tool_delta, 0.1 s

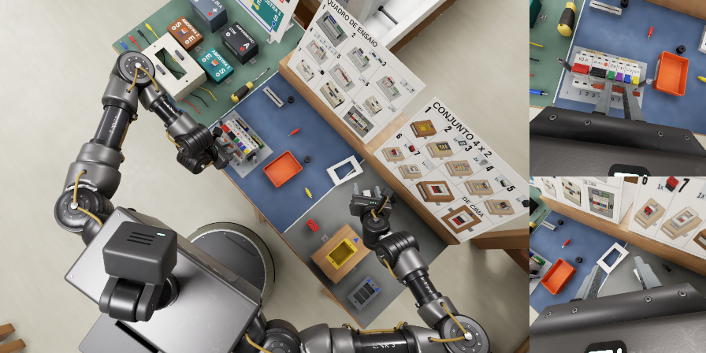R 320 1125 202, 11 71 70, 99 0 -15, 58. L -121 1205 363, 45 79 41, 67 0 -75, 21. Base. Camera 2184, 0 98 21, 100 0 0

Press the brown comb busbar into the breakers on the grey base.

R500499500 L491500513500500500489
